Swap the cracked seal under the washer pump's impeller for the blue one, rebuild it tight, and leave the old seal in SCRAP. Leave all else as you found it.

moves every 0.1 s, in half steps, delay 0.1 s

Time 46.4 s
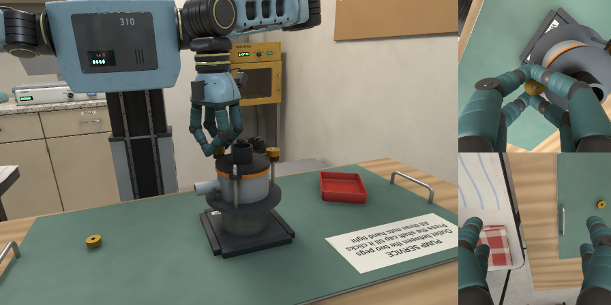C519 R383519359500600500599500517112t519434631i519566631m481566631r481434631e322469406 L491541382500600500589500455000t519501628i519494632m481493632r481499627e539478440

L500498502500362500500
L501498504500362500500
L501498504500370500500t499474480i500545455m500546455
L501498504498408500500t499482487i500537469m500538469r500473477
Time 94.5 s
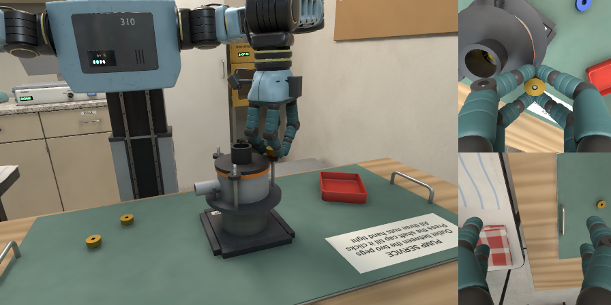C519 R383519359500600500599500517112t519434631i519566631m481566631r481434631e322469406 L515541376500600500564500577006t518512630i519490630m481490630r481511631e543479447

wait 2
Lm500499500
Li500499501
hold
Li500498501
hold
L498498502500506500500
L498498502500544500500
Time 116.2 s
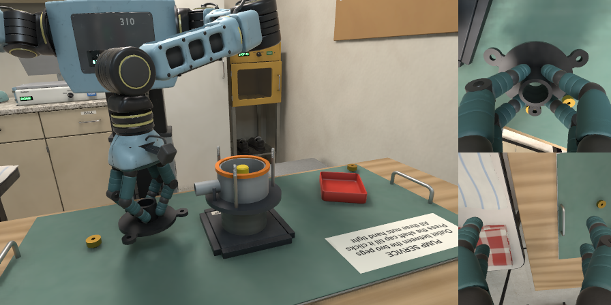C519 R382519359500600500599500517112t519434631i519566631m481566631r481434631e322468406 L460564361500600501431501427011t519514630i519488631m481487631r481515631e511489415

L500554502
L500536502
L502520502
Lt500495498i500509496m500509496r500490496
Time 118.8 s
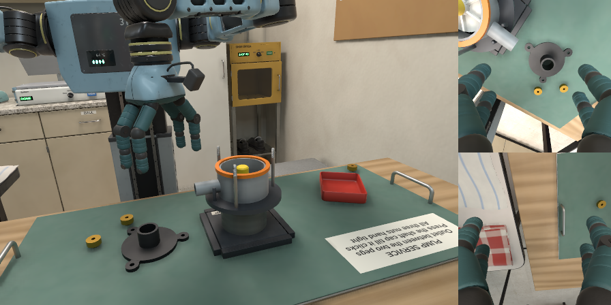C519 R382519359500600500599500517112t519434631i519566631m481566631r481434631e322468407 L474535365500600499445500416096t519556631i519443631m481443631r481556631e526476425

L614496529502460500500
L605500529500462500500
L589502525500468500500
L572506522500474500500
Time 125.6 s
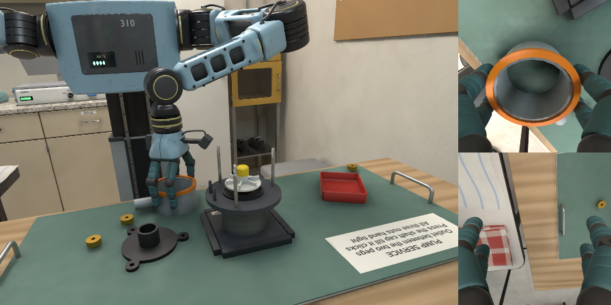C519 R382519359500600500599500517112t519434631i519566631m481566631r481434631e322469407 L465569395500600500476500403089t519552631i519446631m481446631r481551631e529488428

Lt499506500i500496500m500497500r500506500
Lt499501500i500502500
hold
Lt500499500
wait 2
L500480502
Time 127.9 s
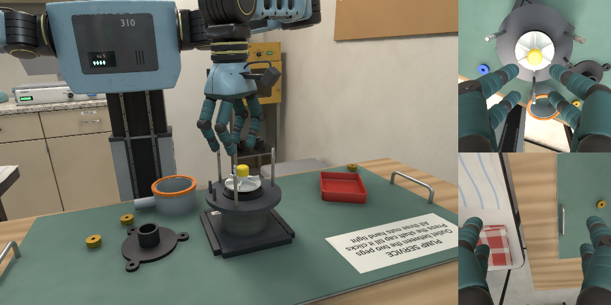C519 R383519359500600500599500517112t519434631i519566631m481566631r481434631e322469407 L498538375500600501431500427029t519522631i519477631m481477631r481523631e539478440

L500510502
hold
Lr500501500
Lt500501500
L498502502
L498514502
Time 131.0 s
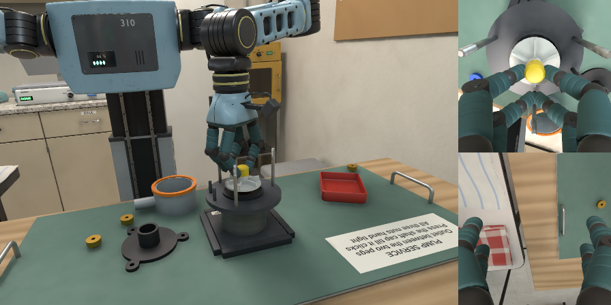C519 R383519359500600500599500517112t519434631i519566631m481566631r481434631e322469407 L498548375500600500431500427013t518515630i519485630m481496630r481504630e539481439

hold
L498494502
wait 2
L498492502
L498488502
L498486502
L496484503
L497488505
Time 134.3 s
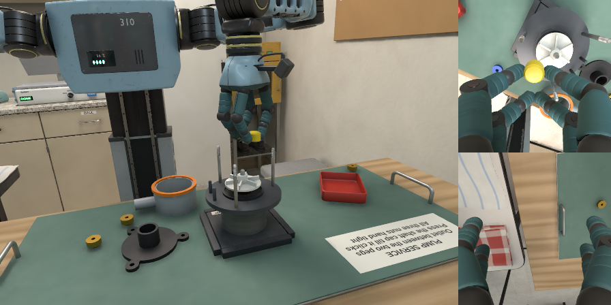C519 R382519359500600500599500517112t519434631i519566631m481566631r481434631e322468407 L507534385500600499431499427018t518516630i519482631m481493631r481507631e545478453

L584542590i500504499
L575572580t501497499
L565590571i500505498
L560602564
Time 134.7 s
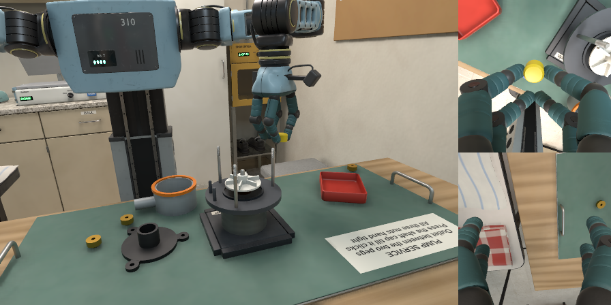C519 R383519359500600500599500517112t519434631i519566631m481566631r481434631e322468406 L521545399499600499431499427017t518516630i519482631m481493631r481507631e550483470

L556604562t500497499i500506498
L553600559
L546594554t500496499i500506498
L536582541i500507498
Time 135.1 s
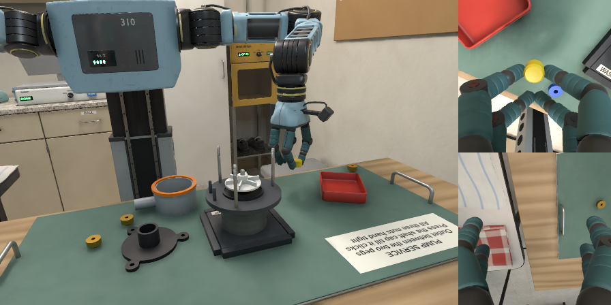C519 R383519359500600500599500517112t519434631i519566631m481566631r481434631e322468406 L531563409499600500431500427017t518516630i519483631m481493631r481507631e550486481

L525570529
L512554514t500496499i500508498
L503538508t499495499
L498520502
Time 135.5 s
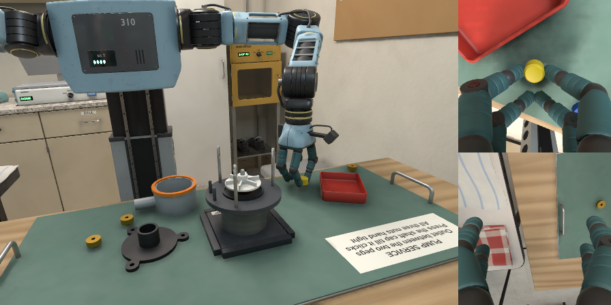C519 R383519359500600500599500517112t519434631i519566631m481566631r481434631e322468406 L534574413500600500431500427016t518516630i519483631m481493631r481507631e550487481

Lt500501499i500502498m500495499r500505499
Lt500508500i500497499m500485500r500515500
Lt501510500i500495498m500485500r500515500
Lt500510500i500494499m500487500r500512500
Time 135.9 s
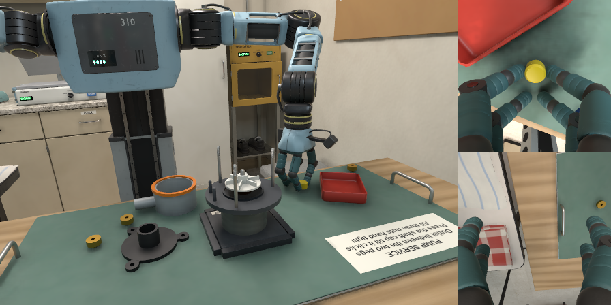C519 R383519359500600500599500517112t519434631i519566631m481566631r481434631e322468406 L534575413500600500431500427025t518522630i519481630m481484631r481517631e550488481

L500500502t500503501i500496501m500490500r500508500
Lt500498501m500493500r500504500
Lm500495501
Lm500496501
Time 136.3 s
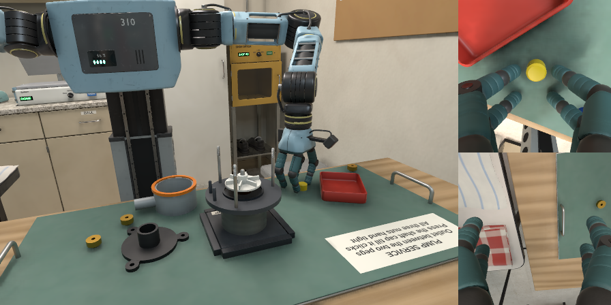C519 R383519359500600500599500517112t519434631i519566631m481566631r481434631e322468406 L534575413500600500431500427031t518525631i519477631m481475631r481523631e550488481

Lt500498500i500503500m500503500r500496500
Lt500496499i500507499m500508499r500492499
hold
Li500504499m500507499r500496499
Lt500502501i500495501m500497501r500505501
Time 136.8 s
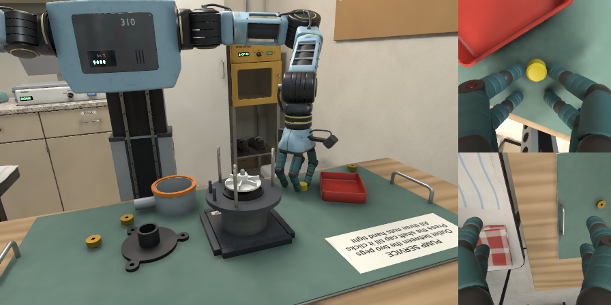C519 R383519359500600500599500517112t519434631i519566631m481566631r481434631e322468406 L534575413500600500431500427021t518520630i519483630m481480630r481517630e550488481

Lt500503501m500495501
Lm500493501
Lt500502500i500496500m500495501
L498496502t500502500i500497500m500496501
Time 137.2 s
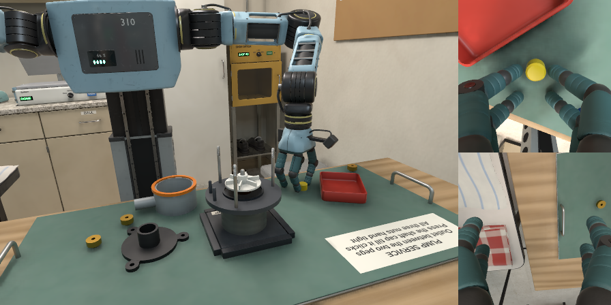C519 R383519359500600500599500517112t519434631i519566631m481566631r481434631e322468406 L534575413500600500431500427028t518523631i519479631m481477631r481522631e550488481

L498480500t500501500r500502500
L496458499m500499500r500499500
L484430486t500496499i500506499m500507498r500494498
L470412472t500497500i500503500m500504499r500498500
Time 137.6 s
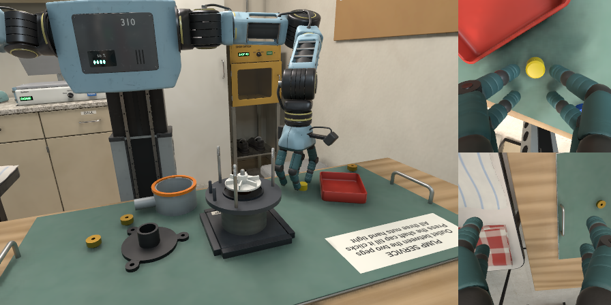C519 R383519359500600500599500517112t519434631i519566631m481566631r481434631e322468406 L534571412500600500431500427031t518524631i519476631m481475631r481522631e550487482

L455400458t500496499i500505499m500507499r500495499
L448396449t500501501i500499501m500499501r500501501
Re502502498 L445394446t500497499i500506499m500505499r500495499e499478437
L443394444t500501501i500499501m500499501r500502501
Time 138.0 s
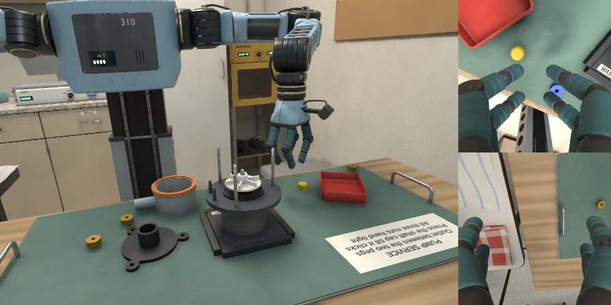C519 R383519359500600500599500517112t519434631i519566631m481566631r481434631e322468406 L527553405500600500431500427025t518521631i519480631m481480631r481519631e550485476

L438400440500502500500
L434412435
L424440424
L415466416e465470386
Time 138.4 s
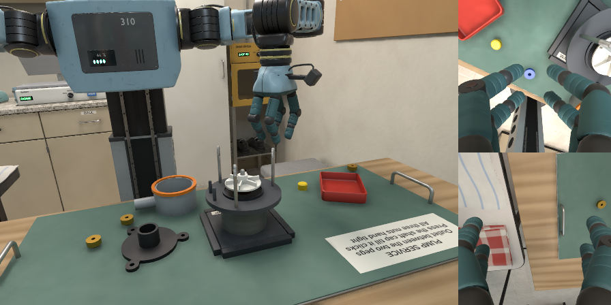C519 R383519359500600500599500517112t519434631i519566631m481566631r481434631e322469406 L516537394500600500431500428025t518521631i519480631m481480631r481520631e548480461

L412490412
L417504417
L436526439
L458542462
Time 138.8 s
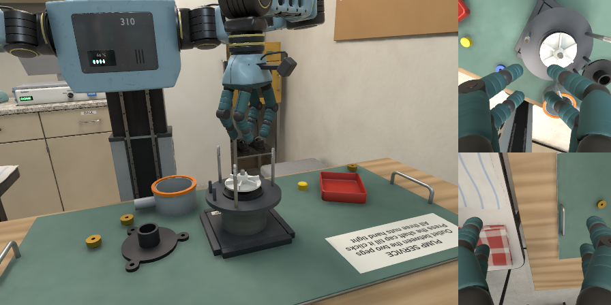C519 R382519359500600500599500517112t519434631i519566631m481566631r481434631e322469406 L502535379500600501431501428025t518521631i519479631m481480631r481520631e541477443

L479550483
L493542495
L500528502
hold
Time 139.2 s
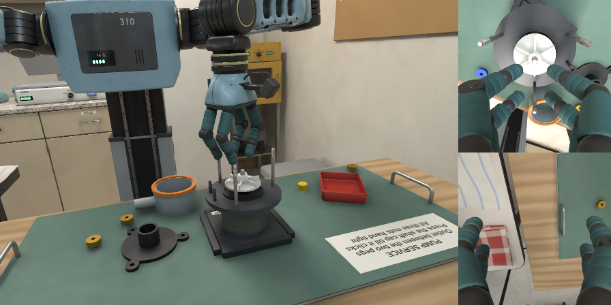C519 R382519359500600500599500517112t519434631i519566631m481566631r481434631e322469406 L498543375500600500431500428025t518521631i519479631m481480631r481520631e539479439

hold
hold
hold
L500514502
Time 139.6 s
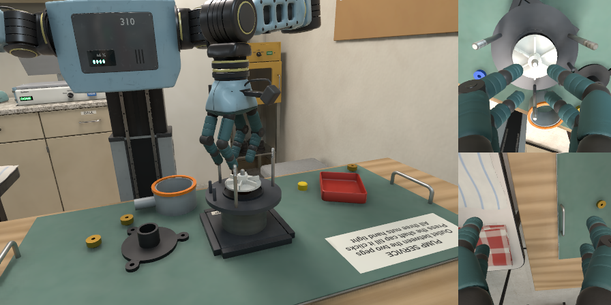C519 R382519359500600500599500517112t519434631i519566631m481566631r481434631e322469406 L498544375500600500431500428025t518521631i519479631m481480631r481520631e539479440

L500526502
L500532502500498500500
L498528502
L498522502
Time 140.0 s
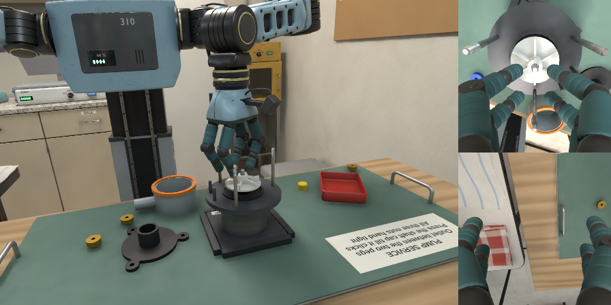C519 R383519359500600500599500517112t519434631i519566631m481566631r481434631e322469406 L498548375500600500431500427025t518521631i519479631m481480631r481520631e539481439

L500516502t500494500i500506500m500506500r500495500
L500510502
L500506502t500494500m500506500r500494500
Lt500494500i500506500m500506500r500494500
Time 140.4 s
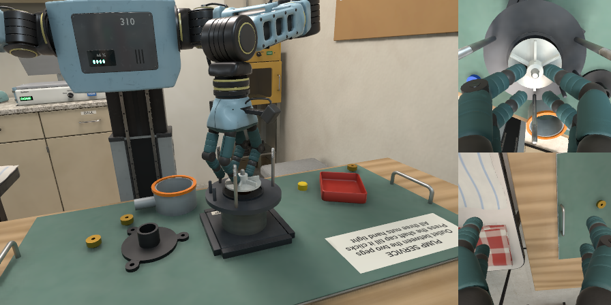C519 R382519359500600500599500517112t519434631i519566631m481566631r481434631e322469406 L498551375500600500431500427017t518517632i519484632m481485631r481516631e539482439

Lt500494500i500506500m500506500r500494500
Lt500493499i500507499m500506500r500494500
Lt500492499i500508499m500506500r500494500
Lt500497499i500509499m500506500r500494500
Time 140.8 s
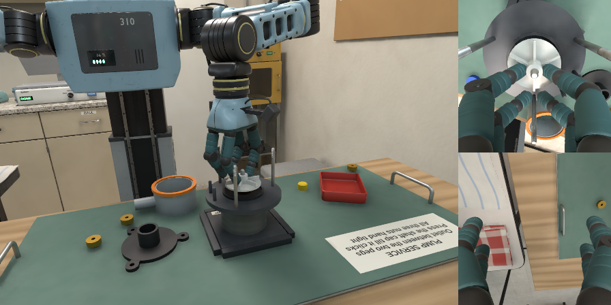C519 R382519359500600500599500517112t519434631i519566631m481566631r481434631e322469406 L498551375500600499431500427014t518515633i519484633m481491631r481509631e539482439

Lt500495498i500505498m500503499r500497499
Lt500489495i500515493m500509495r500491495
Lt500482492i500523488m500518489r500482489
Lt500478489i500530484m500523485r500477485
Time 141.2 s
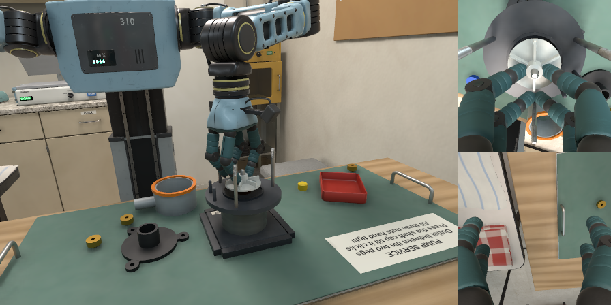C519 R382519359500600500599500517112t519434631i519566631m481566631r481434631e322469406 L498551375500600499431500427012t518514632i519485632m481495630r481506630e539482439

Lt500479490i500529485r500478486
L501496504t500480491r500478487
L501490504m500522487
L501482504
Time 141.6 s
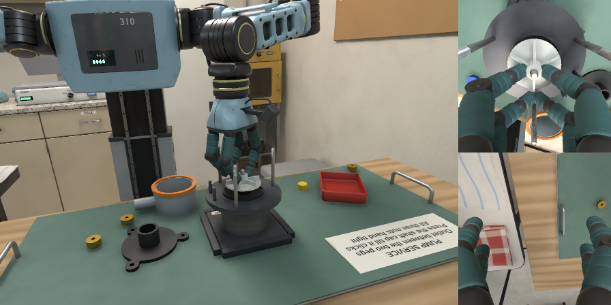C519 R382519359500600500599500517112t519434631i519566631m481566631r481434631e322469406 L498551375500600500431500427011t518513631i519486632m481495630r481505630e539482439

L500474502
L498466502
L499462504
L499464504
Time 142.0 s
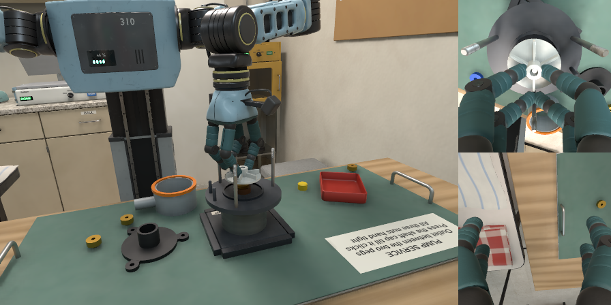C519 R383519359500600500599500517112t519434631i519566631m481566631r481434631e322469406 L498546375500600500431500427011t518513631i519486632m481495630r481505630e539480439

L500472502
L500480502
hold
hold
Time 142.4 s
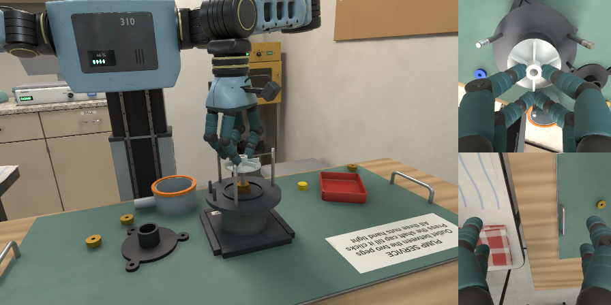C519 R382519359500600500599500517112t519434631i519566631m481566631r481434631e322469406 L498542375500600500431500427011t518513631i519486632m481495630r481505630e539479440

L500502502t500484493i500525488m500518490r500482490
Lt500489495i500518492m500511494r500489494
Lt500490497i500516494m500509496r500491496
hold
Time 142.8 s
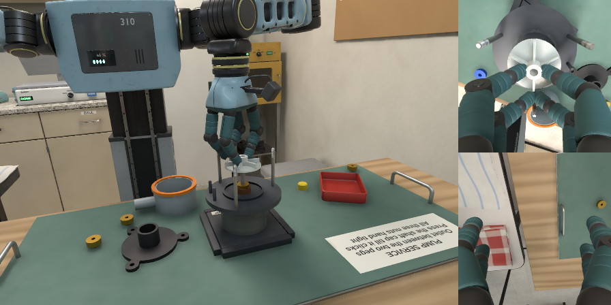C519 R383519359500600500599500517112t519434631i519566631m481566631r481434631e322469406 L498542375500600500431500427011t518513631i519485632m481495630r481506630e539479440

L498488502
L498470502
L512454510e506478513
L533446529
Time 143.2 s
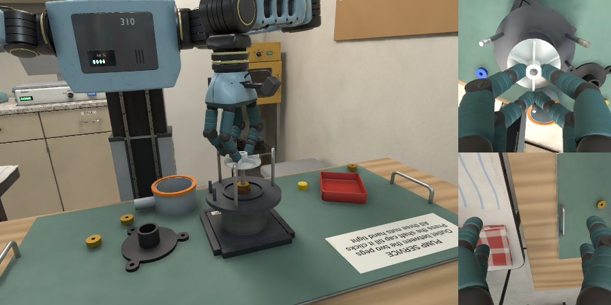C519 R382519359500600500599500517112t519434631i519566631m481566631r481434631e322469406 L498538375500600500431500427012t518513632i519485632m481494630r481506630e539478440

L558454550
L579472567t500489496i500518493m500511495r500489495
L590498575t500487495i500521491m500513493r500487494
L592520577t500486493i500523489m500516491r500484491
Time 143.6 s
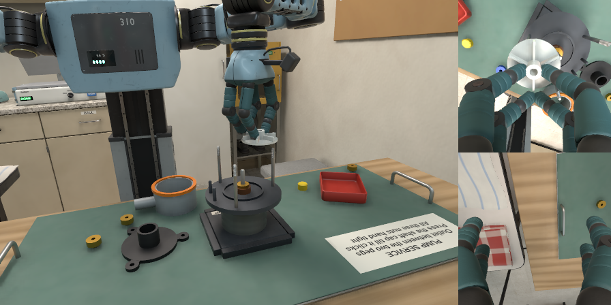C519 R382519359500600500599500517112t519434631i519566631m481566631r481434631e322469406 L510533385500600499431499427012t518513632i519485632m481495630r481506630e546477454

L581548569t500484493i500526487m500518490r500482490
L565578553t500483492i500528485m500520488r500480488
L547602542t500485493i500526487m500518490r500483490
L535614531t500487494i500523489m500515492r500485492
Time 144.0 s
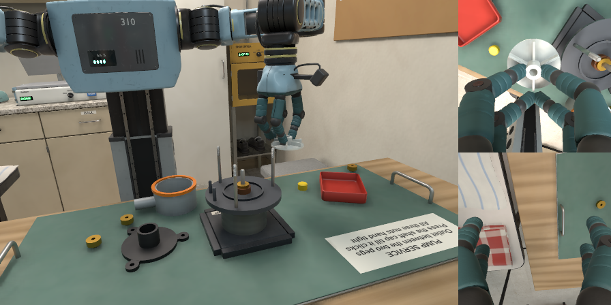C519 R383519359500600500599500517112t519434631i519566631m481566631r481434631e322469406 L523545395499600500431499427011t518512631i519485632m481495630r481505630e550482467

L528612526t500485494i500525488m500518490r500483491
L524606523t500483493i500528486m500520489r500480489
L519592519t500481492i500530484m500522487r500478487
L512578514
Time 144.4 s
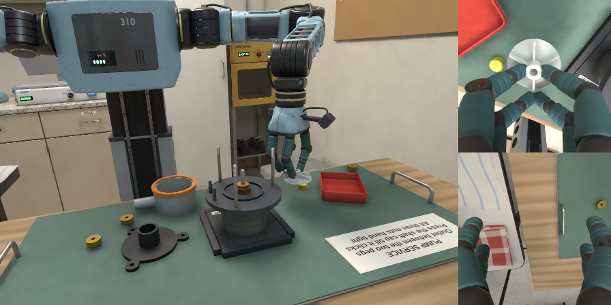C519 R383519359500600500599500517112t519434631i519566631m481566631r481434631e322469406 L527564399500600500431500427011t518512632i519485632m481495630r481505630e550486469

L505560509t500482491
L501544506
L500526502
Lt500487495i500523489m500515492r500485492
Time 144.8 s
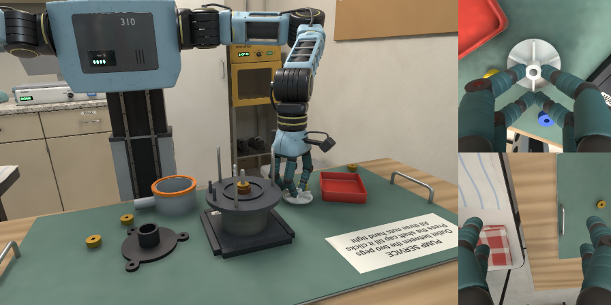C519 R383519359500600500599500517112t519434631i519566631m481566631r481434631e322469406 L528573400500600500431500427010t518512631i519485632m481495630r481505630e550488467

L498502502t500493497i500512495m500508496r500492496
Lt500499500i500500501m500501500r500499500e501492494
L498500502t500502500i500498500m500498500r500502500
Lt500503500i500496500m500496500r500504500
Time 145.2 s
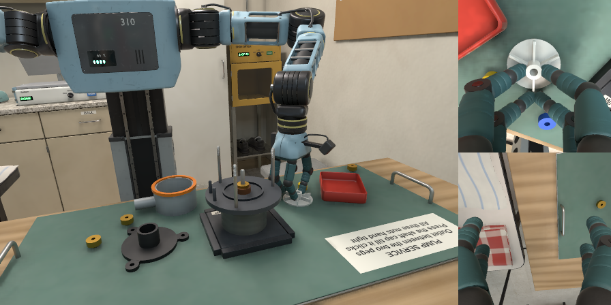C519 R383519359500600500599500517112t519434631i519566631m481566631r481434631e322469406 L528573400500600500431500427013t518513632i519484632m481494631r481507630e550488467

Lt500509499i500491499m500488500r500512500
Lt500510499i500491499m500488500r500512500
Li500492498m500490500
Lt500501500i500500499
